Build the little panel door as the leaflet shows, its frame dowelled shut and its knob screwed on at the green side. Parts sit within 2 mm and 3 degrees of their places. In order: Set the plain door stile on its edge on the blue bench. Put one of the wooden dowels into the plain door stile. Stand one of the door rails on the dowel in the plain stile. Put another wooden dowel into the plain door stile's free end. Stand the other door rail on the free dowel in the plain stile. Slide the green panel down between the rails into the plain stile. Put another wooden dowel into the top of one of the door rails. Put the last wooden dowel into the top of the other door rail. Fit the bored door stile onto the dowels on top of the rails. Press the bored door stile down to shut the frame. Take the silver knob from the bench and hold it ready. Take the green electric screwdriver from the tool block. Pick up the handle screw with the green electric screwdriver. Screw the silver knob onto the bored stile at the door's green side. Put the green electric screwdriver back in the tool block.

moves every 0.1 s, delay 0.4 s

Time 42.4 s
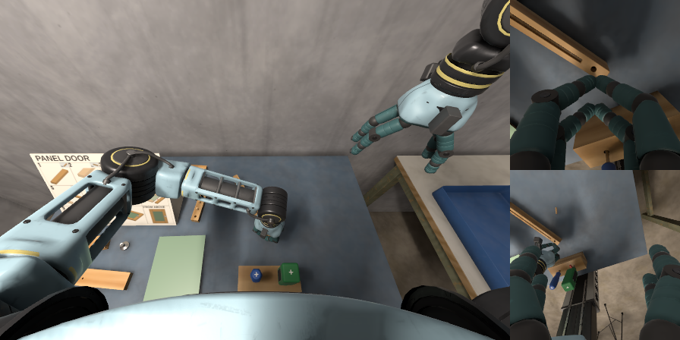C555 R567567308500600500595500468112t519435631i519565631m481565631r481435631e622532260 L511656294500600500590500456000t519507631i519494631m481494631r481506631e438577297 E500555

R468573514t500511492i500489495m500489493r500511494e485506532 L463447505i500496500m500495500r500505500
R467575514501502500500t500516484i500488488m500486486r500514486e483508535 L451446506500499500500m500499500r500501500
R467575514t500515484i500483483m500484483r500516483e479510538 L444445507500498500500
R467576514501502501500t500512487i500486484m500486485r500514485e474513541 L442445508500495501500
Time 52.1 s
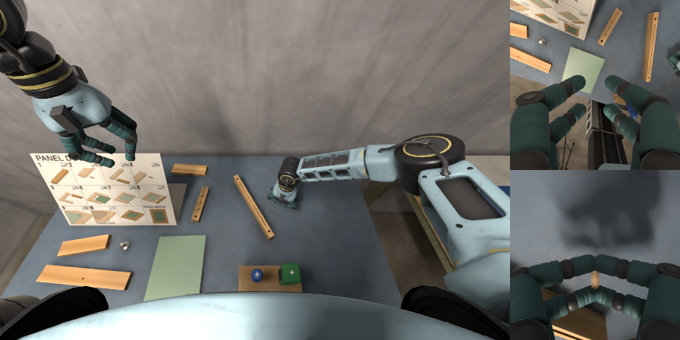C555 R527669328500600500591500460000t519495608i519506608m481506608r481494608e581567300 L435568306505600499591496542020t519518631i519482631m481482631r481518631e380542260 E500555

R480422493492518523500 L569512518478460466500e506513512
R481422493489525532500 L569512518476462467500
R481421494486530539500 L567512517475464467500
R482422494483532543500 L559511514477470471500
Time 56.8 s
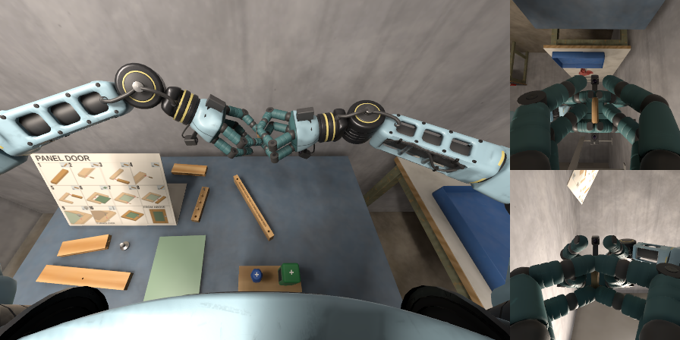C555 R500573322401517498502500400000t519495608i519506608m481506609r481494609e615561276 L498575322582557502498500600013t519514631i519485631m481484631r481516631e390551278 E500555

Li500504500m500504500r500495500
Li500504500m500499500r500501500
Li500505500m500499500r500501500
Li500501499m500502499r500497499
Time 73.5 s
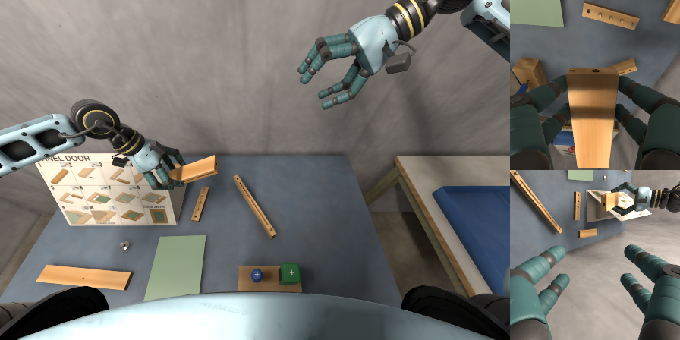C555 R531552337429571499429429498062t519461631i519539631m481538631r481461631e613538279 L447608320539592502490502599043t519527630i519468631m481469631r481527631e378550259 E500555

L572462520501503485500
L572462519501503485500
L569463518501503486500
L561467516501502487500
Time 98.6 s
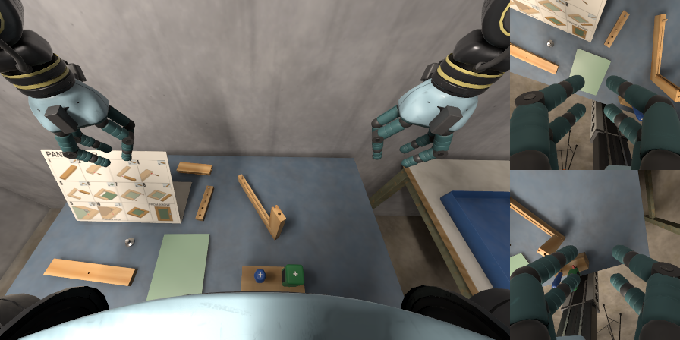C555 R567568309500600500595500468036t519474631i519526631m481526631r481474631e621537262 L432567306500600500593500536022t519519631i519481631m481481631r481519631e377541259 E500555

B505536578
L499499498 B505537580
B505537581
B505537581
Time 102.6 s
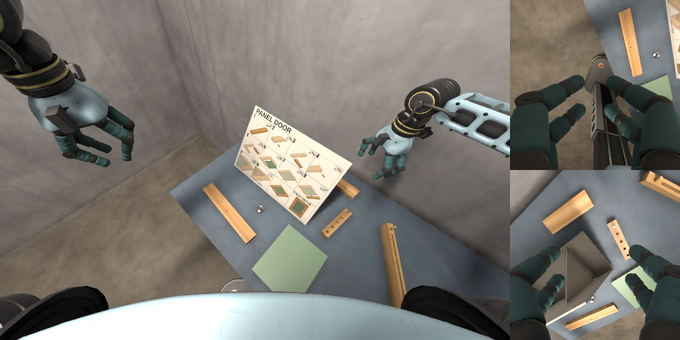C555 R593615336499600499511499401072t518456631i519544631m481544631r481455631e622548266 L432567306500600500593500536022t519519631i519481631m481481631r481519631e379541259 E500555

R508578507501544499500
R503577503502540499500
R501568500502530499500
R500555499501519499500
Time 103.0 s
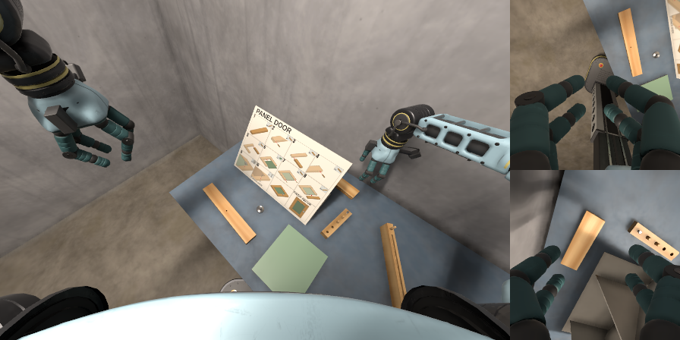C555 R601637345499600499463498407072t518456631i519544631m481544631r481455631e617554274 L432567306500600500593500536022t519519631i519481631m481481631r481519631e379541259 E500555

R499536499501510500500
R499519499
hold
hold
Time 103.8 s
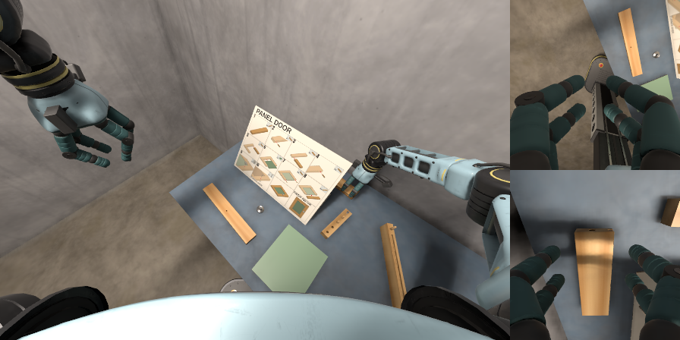C555 R603667347500600500425499434072t518456631i519544631m481544631r481455631e607569283 L432567306500600500593500536022t519519631i519481631m481481631r481519631e379541259 E500555

R500517498t500504500r500505500
R500519499t500504500i500496500m500495500r500505500
R500519498t500505500i500496500m500495500r500505500
R500517499i500496500m500495500r500505500
R500512498t500505500i500495500m500495500r500505500
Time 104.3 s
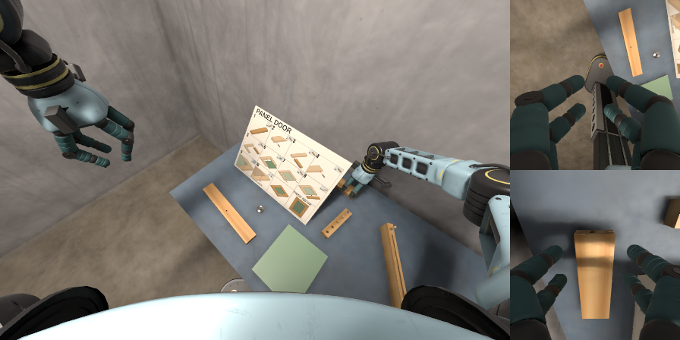C555 R603669347500600500425500434066t518459631i519541631m481541631r481459631e606570283 L432567306500600500593500536022t519519631i519481631m481481631r481519631e379541259 E500555

Rt500505500i500495500m500495500r500505500
Rt500505500i500495500m500495500r500505500
Rt500505500i500495500m500495500r500505500
R500500499t500505500i500495500m500495500r500505500
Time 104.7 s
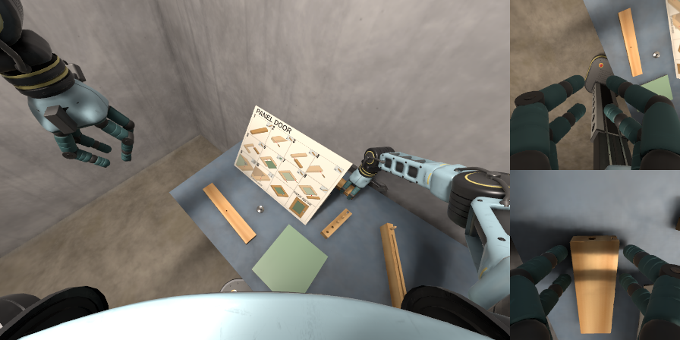C555 R603675347500600500425499434058t519464631i519537631m481536631r481464631e603574284 L432567306500600500593500536022t519519631i519481631m481481631r481519631e379541259 E500555

Rt500501500i500495500m500500499r500501500
Rt500511497i500483496m500483496r500516496
Rt500522493i500467488m500466488r500533488
Rt500531487i500455478m500455478r500545478
Rt500529488r500543479
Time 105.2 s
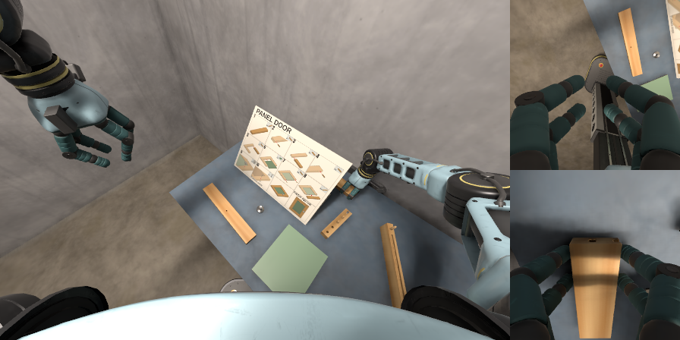C555 R603676347500600500425500434047t519469632i519532632m481532631r481469631e602575285 L432567306500600500593500536022t519519631i519481631m481481631r481519631e379541259 E500555

hold
hold
R499498499
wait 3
R500482499 L512496505501502495500t500507500i500493500m500493500r500507500
R500464499 L526492513502505489500t500518500i500481500m500481500r500519500
R500443499e527462489 L543487522503508482500t500519500i500481500m500481500r500519500
R500429498 L555484529504510477500t500513500
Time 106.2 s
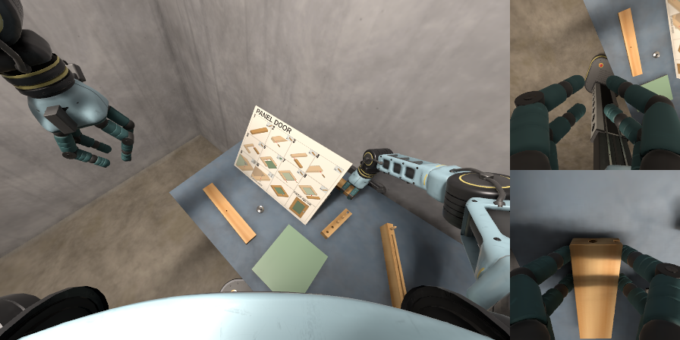C555 R603676347500600500425500434042t519472630i519530631m481530631r481471631e602575285 L432567306500600500593500536022t519519631i519481631m481481631r481519631e379541259 E500555

R500419498500500500500 L562482533505511474500r500507500
R500414498 L565481535505511472500
R500412498 L567480536506511471500m500498500
R500412498500499501500 L567481536506511471500i500499500e524501532
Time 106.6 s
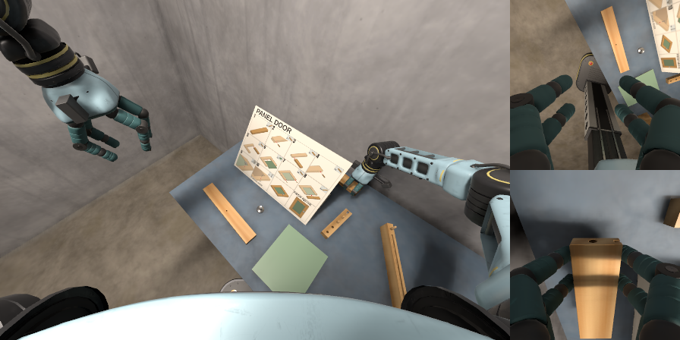C555 R603665347500600500425500434042t519472630i519530631m481530631r481471631e607570283 L441565310512599502594488531054t519536631i519466631m481466631r481534631e381540262 E500555

R500411498500496503500 L567481536506511471500
R499412498500493506500 L565482535506511472500
R494413497500488511500 L557484530505510475500
R485417496501484515500 L546487525505508479500
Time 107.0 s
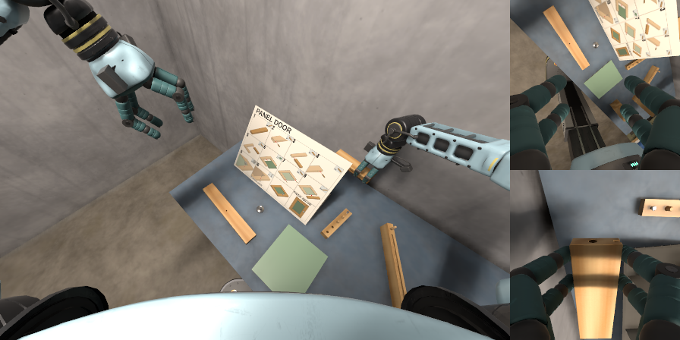C555 R603639347500600501425501434042t519472630i519530631m481530631r481471630e615557277 L461559322539592503590461518061t519539631i519462631m481462631r481538631e386540272 E500555

R465431495503481517500e502484494 L530491516503505485500
R445446493506480518500
R429461491507480518500
R421470491508481518500
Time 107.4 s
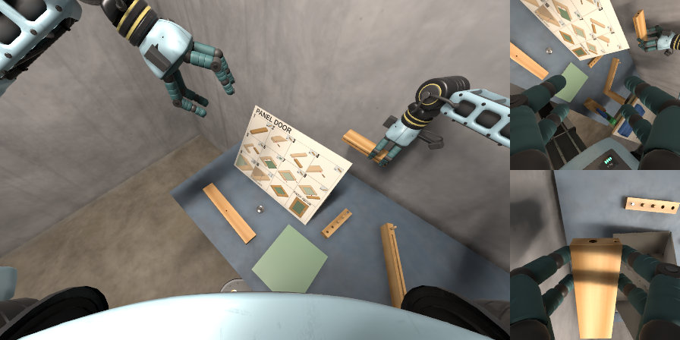C555 R602612346493600501431496428042t519472630i519530631m481530631r481471630e619549271 L481553333563577502577437505061t519539631i519461631m481461631r481539631e394541282 E500555

R417475491508481518500
R416478491508481518500
R416479491508481519500
R416479490509482519500e490499517
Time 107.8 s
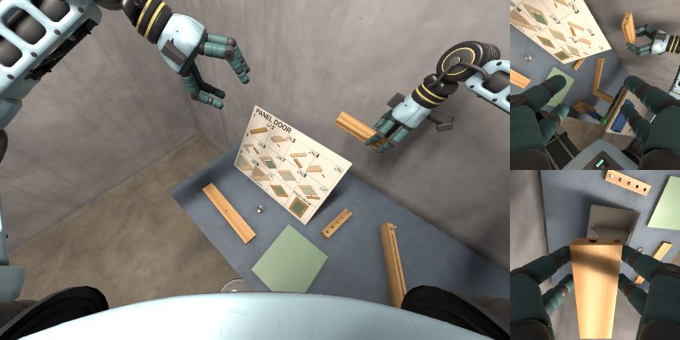C555 R586596345475597503448489415042t519472630i519530631m481530631r481471630e620545268 L487552336571571501571429502061t519539631i519461631m481461631r481539631e398543286 E500555

R415478490509482519500e488498519
R415478490509482518500t500528490
R415478491509482518500
R418479491508482518500
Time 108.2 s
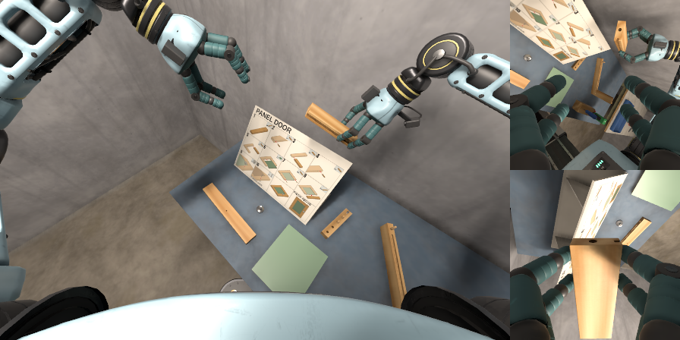C555 R560589342457590504469489406042t519472630i519530631m481530631r481471630e619545271 L487552336571571501571429502061t519539631i519461631m481461631r481539631e398543286 E500555

R427482492507484516500
R440485493506487514500
R460490495504492510500
hold
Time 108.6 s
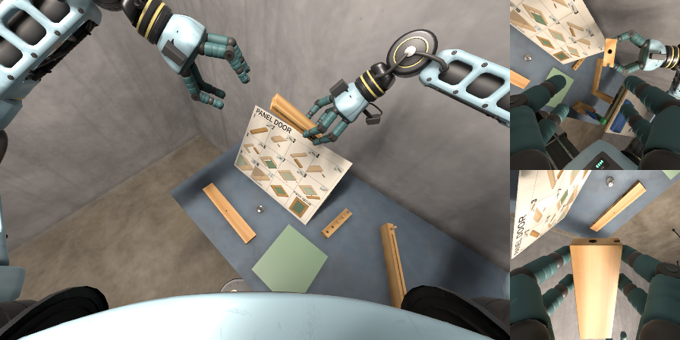C555 R534582339440580502489494401042t519472630i519530631m481530631r481471630e615544277 L487552336571571501571429502061t519539631i519461631m481461631r481539631e398543286 E500555

hold
hold
hold
hold
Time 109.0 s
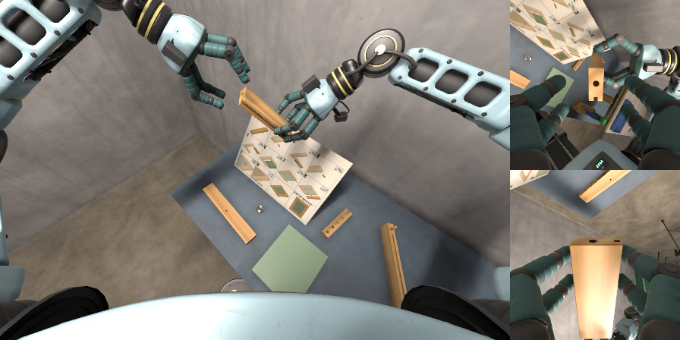C555 R516578337430572498502499400042t519472630i519530631m481530631r481471630e610546284 L487552336571571501571429502061t519539631i519461631m481461631r481539631e399543286 E500555

hold
B498494494
B493485484
B488474471
L509498495501500501500 B483464460
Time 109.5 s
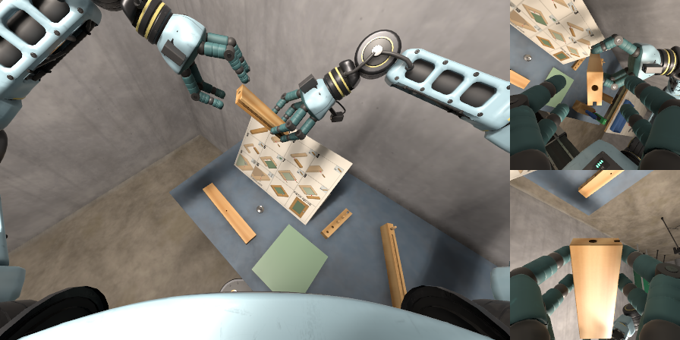C555 R515577337429570497503500400042t519472630i519530631m481530631r481471630e609546285 L487552336571571501571429502061t519539631i519461631m481461631r481539631e398543286 E500555

B479454450
B475447443
B473443438
B471440434
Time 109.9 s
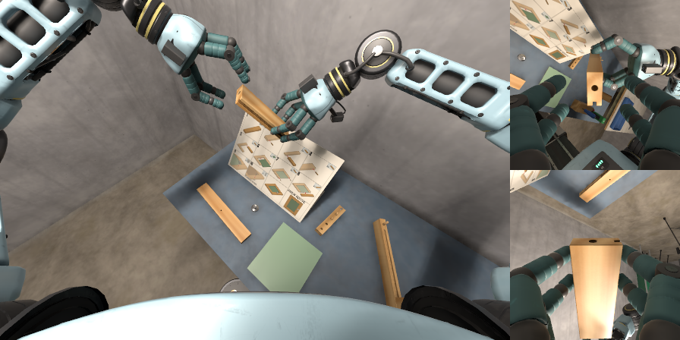C555 R516578336429571497503499400042t519472630i519530631m481530631r481471630e612546283 L488552336571570501570429502061t519539631i519461631m481461631r481539631e401543285 E500555

B470439433
L499499498 B470441434
B473444438
B476449444
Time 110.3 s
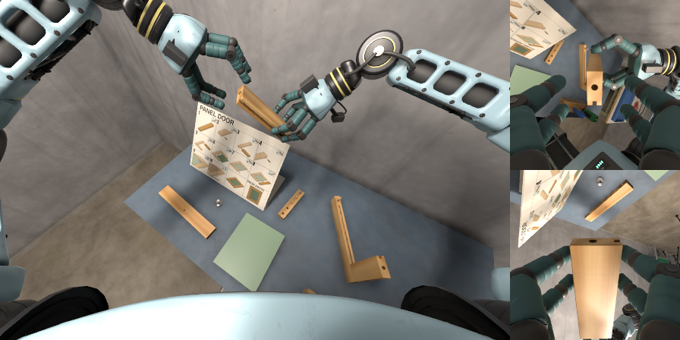C555 R515578336429570497503499400042t519472630i519530631m481530631r481471630e609546284 L488552336571571501571429501061t519539631i519461631m481461631r481539631e398543285 E500555

B479456452
B483465461
B489475472
B494486484
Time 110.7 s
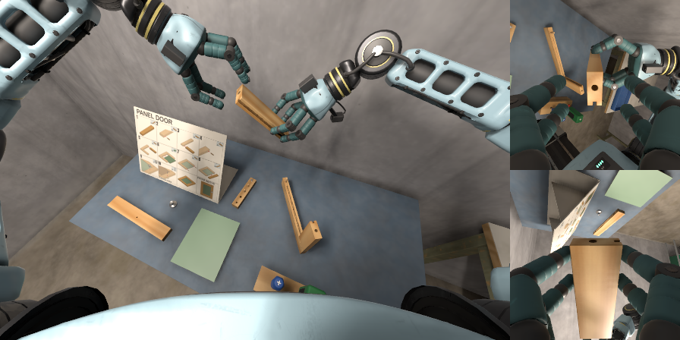C555 R515577337429570497503500400042t519472630i519530631m481530631r481471630e608546284 L487551336571571502571429501061t519539631i519461631m481461631r481539631e397543286 E500555

hold
hold
hold
hold
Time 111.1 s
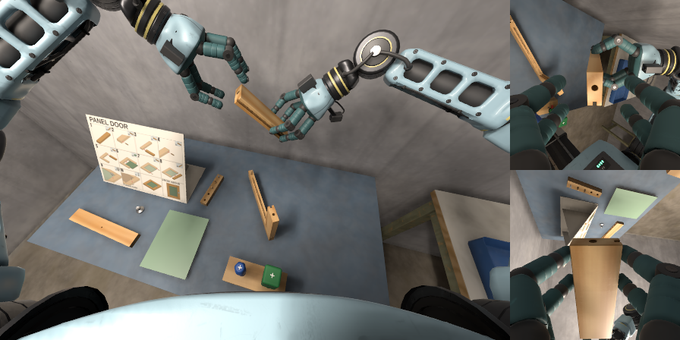C555 R514577337429570497503500400042t519472630i519530631m481530631r481471630e606546286 L486551337570571502571430501061t519539631i519461631m481461631r481539631e396543286 E500555

hold
L511506497t500495500i500505500m500505500r500495500
L516515498
L521523498t500495500i500505500m500505500r500495500
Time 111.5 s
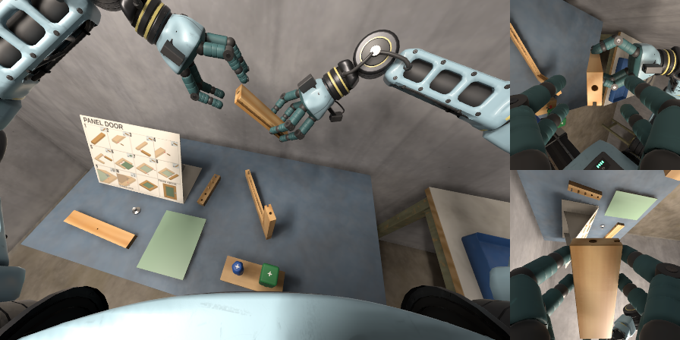C555 R515578337429570497503499400042t519472630i519530631m481530631r481471630e609546285 L487552337571570501570429501061t519539631i519461631m481461631r481539631e399543286 E500555

L523526499t500495500i500505500m500505500r500495500
L525526498t500495500i500505500m500505500r500495500
L525525498500500500500t500495500i500505500m500505500r500495500
L525524497t500495500i500505500m500505500r500495500
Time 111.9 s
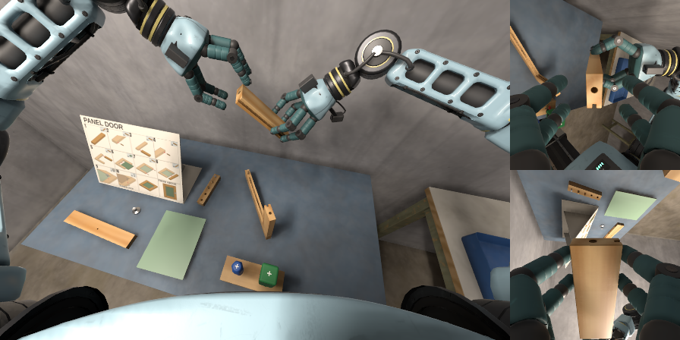C555 R515577337429570498503500400042t519472630i519530631m481530631r481471630e608546285 L489553336571571502571429501055t519535631i519464631m481464631r481536631e399544287 E500555

L522522498t500495500i500505500m500505500r500495500
L516515498t500495500i500505500m500505500r500495500
Lt500495500i500505500m500505500r500495500
Lt500495500i500505500m500505500r500495500
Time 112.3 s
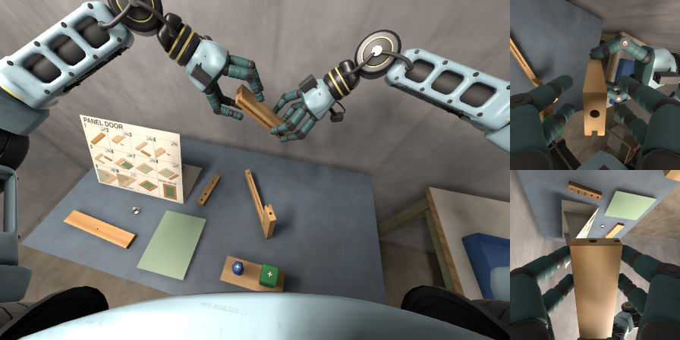C555 R515578337429570497503499400042t519472630i519530631m481530631r481471630e609546284 L497561336571571501571429501044t519530631i519469631m481469631r481531631e402546289 E500555

Lt500495500i500505500m500505500r500495500
Lt500495500i500505500m500505500r500495500
Rt500527491i500456478 Lt500495500i500505500m500505500r500495500
L500500499t500495500i500505500m500505500r500495500
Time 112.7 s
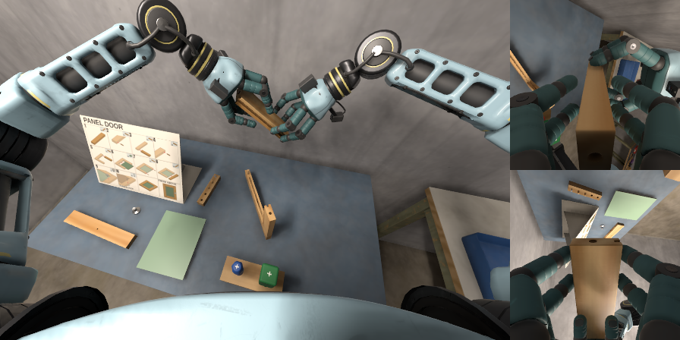C555 R515578337429570497503500400042t519472630i519530631m481530631r481471630e609546285 L503567336571571501571429502033t519524631i519475631m481474631r481525631e404548291 E500555

Lt500495500i500505500m500505500r500495500
Lt500501500i500505500m500505500r500495500
Lt500501500i500501500m500501500r500495500
Lt500493498i500509497m500509497r500491497
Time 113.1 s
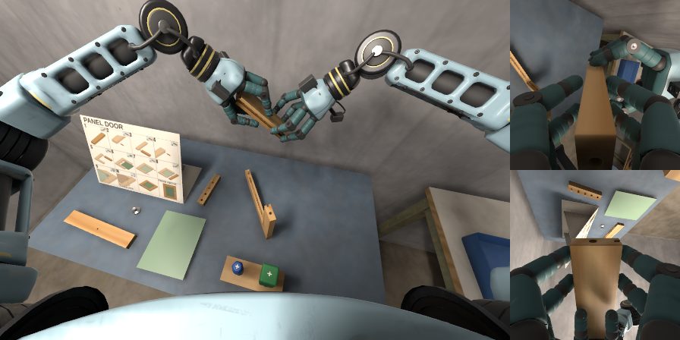C555 R515577337429570497503500400042t519472630i519530631m481530631r481471630e609546285 L503567336571571501571429501022t519518631i519480631m481480631r481520631e405548291 E500555

Lt500481492i500525488m500524488r500475488
Lt500473485i500538475m500538476r500462475
Lt500472484i500540472m500540473r500460472
Lr500461473
Lr500462473
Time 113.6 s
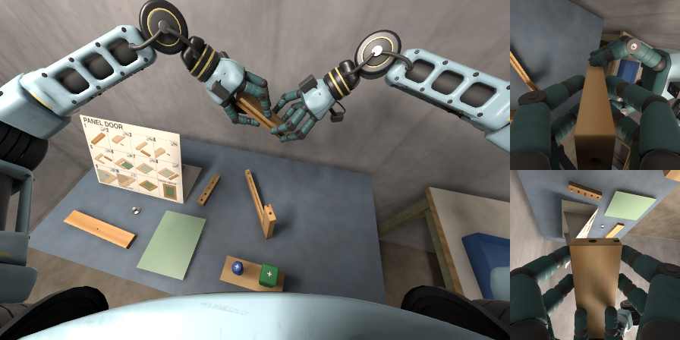C555 R515578337429570497503500400042t519471630i519530631m481530631r481471631e609546285 L503567336571571501571429502016t519516631i519484631m481484631r481516631e405548291 E500555

L498499499
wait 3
Rt500514497i500476493m500476493r500523493
R501499499t501500500i500501500m500501500r500501500
R502498499t500498500i500502500m500502500r500498500
Rt500496500i500504500m500504500r500496500
Rt500490500i500509500m500509500r500490500
R502497498t500487500i500511500m500511500r500488500
R508491498t500491500i500508500m500508500r500491500
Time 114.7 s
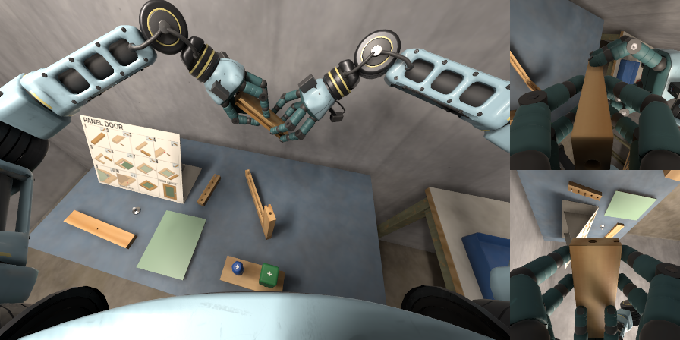C555 R515577337429570497503500400044t519470631i519531631m481531631r481470631e609546285 L503567336571571501571429501013t519514630i519485631m481485631r481514631e405548291 E500555

R518483497501498499500t500497500i500504500r500496500 L499501499500500501500
R532479490506491493500i500501500m500501500 L498512503499498505500
R544479481512482487500 L496526509499496510500
R555484470519471479500 L494543515498494517500
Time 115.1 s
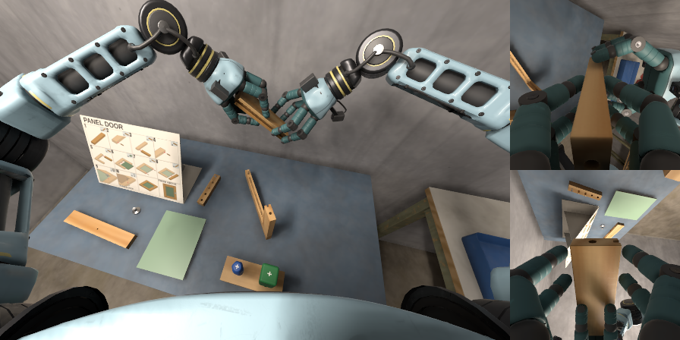C555 R515577337429570497503500400061t519461631i519539631m481538631r481462631e609546284 L503567336571571501571429502013t519514630i519485631m481485631r481514631e405548291 E500555

R561488462524463473500 L491556521497492522500
R565492457525456469500 L490563524496491525500
R566493454523452467500 L489568526496490527500
R567494454519450466500 L489569526497490527500
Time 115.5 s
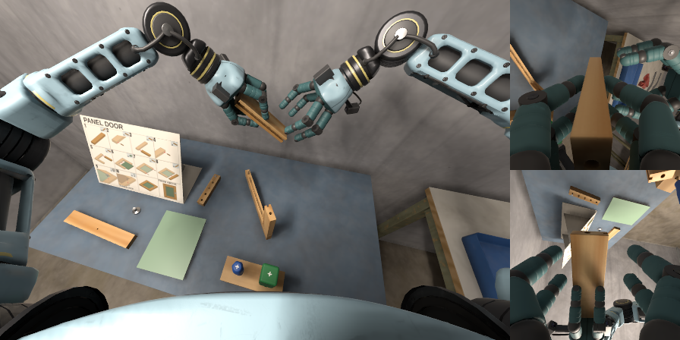C555 R523572335433574496510504401068t519458631i519542631m481542631r481458631e612544281 L502570338568574502573432503013t519514630i519485631m481485631r481514631e406548292 E500555

R565494455515450467500 L489570526497490528500
R557495460511455470500 L489570526497490528500
R546496467508462475500 L489570526497491527500
R530497478504475483500 L490568524498492525500
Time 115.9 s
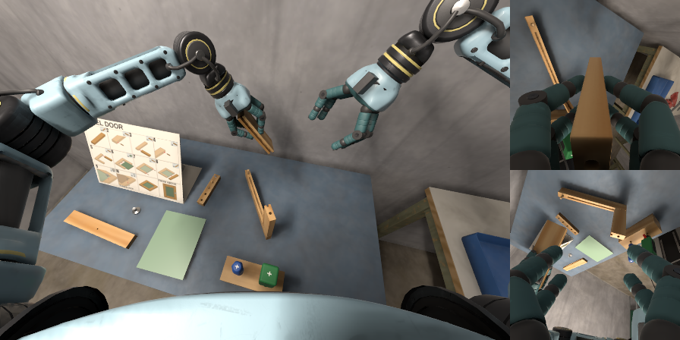C555 R544569324459591496553520418068t519458631i519542631m481542631r481458631e617541273 L499589345548588503587452513013t519514630i519485631m481485631r481514631e413549296 E500555

R516498487502486490500 L491564520498493521500
L493555513499495515500
L495545507500496509500
L497529502
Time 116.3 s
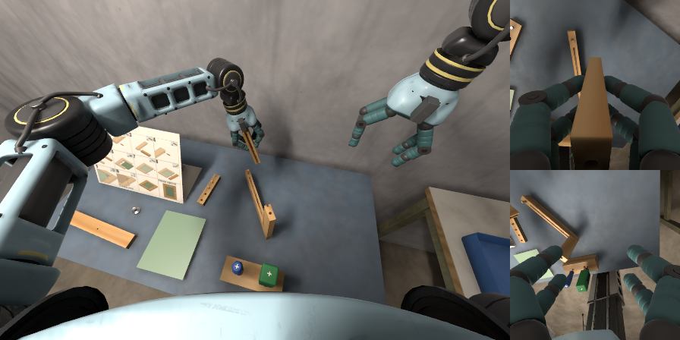C555 R563568311491600499590508456068t519458631i519542631m481542631r481458631e622540265 L495612354520598501595480524013t519514630i519485631m481485631r481514631e427552301 E500555

hold
hold
hold
R499500499
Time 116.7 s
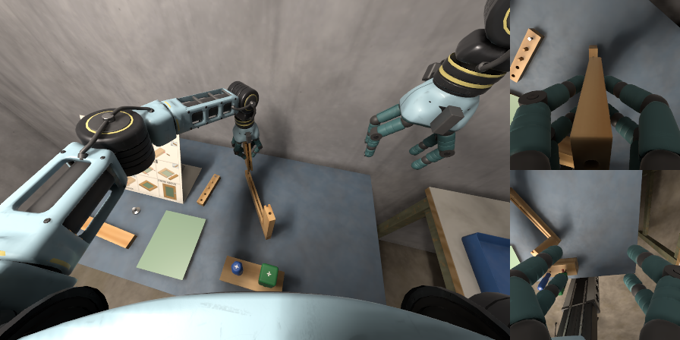C555 R567568309499600500595501467068t519458631i519542631m481542631r481458631e622541263 L492630359501600499595499530013t519514630i519485631m481485631r481514631e443559302 E500555

hold
hold
hold
hold
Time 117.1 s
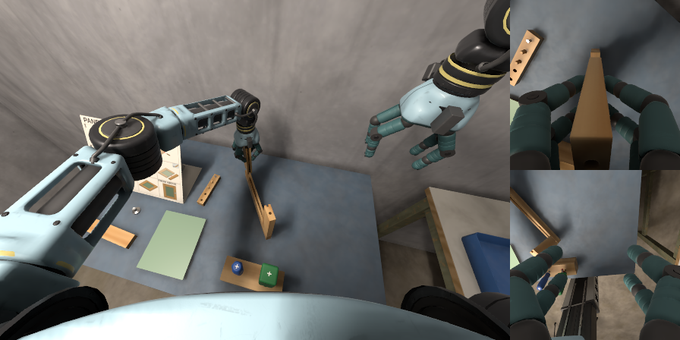C555 R567568309500600500595500468068t519458631i519542631m481542631r481458631e623541263 L492634359500600500595500531013t519514630i519485631m481485631r481514631e445561302 E500555

hold
R498499498
R497500498e499495500 L498499499
Re499495500
hold
L498499498
hold
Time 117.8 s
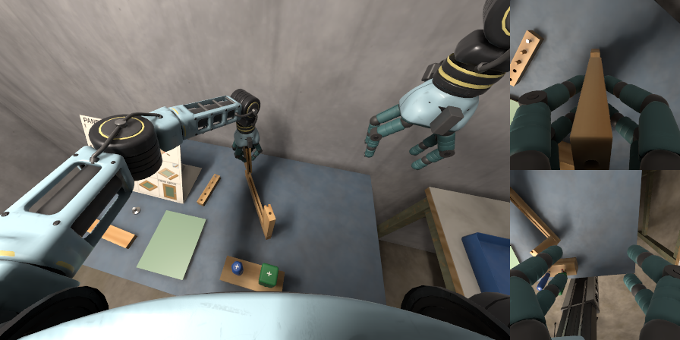C555 R567568309500600500595500468068t519458631i519542631m481542631r481458631e622541263 L492634359500600500595500531013t519514630i519485631m481485631r481514631e444561302 E500555

hold
hold
L500503498500501501500
L501507498
L501511498
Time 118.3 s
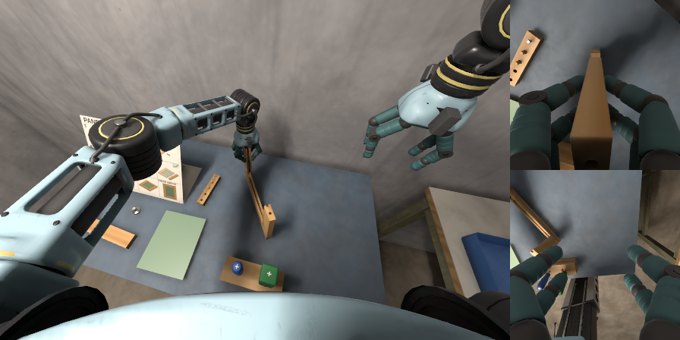C555 R567568308500600500595500468068t519458631i519542631m481542631r481458631e622539263 L492634359500600500595500531013t519514630i519485631m481485631r481514631e444561302 E500555

L500513499500500501500
L499513499
L499513499
L499513498
L499515498t500474486i500540472m500539473r500463475
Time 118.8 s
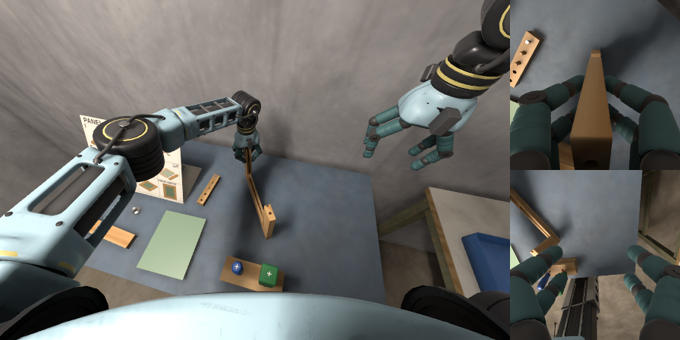C555 R567568308500600500595500468068t519458631i519542631m481542631r481458631e623539263 L492636359499600499595501530013t519514630i519485631m481485631r481514631e446562301 E500555

L498517498
L499518499
L499519498
L499520498t500473485i500539473r500462473
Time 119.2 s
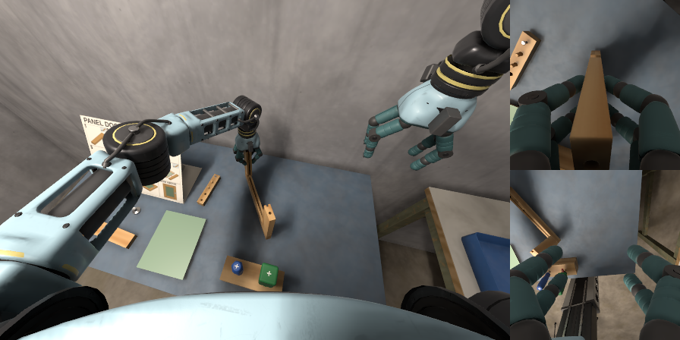C555 R567568309500600500595500468068t519458631i519542631m481542631r481458631e622540263 L492640360498600500595502530013t519514630i519485631m481485631r481514630e448564301 E500555

hold
hold
hold
hold
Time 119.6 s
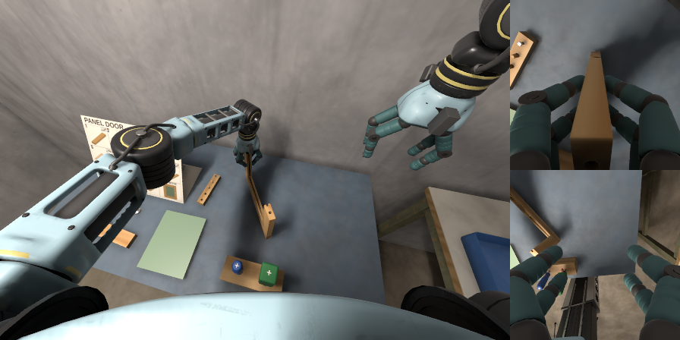C555 R567568309500600500595500468068t519458631i519542631m481542631r481458631e622540264 L492643361498600500595502530013t519514630i519485631m481485630r481514630e450566301 E500555

L498506498
L498502498
L498501498
hold
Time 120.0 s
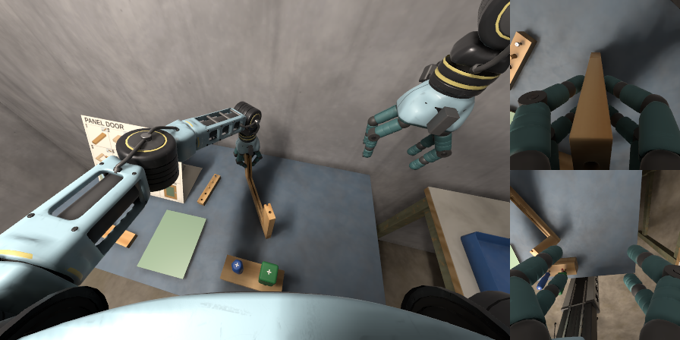C555 R567568309500600500595500468068t519458631i519542631m481542631r481458631e622540265 L492644361498600500595502530013t519514630i519485631m481485630r481514630e452567301 E500555

hold
L499501498
hold
L499501498
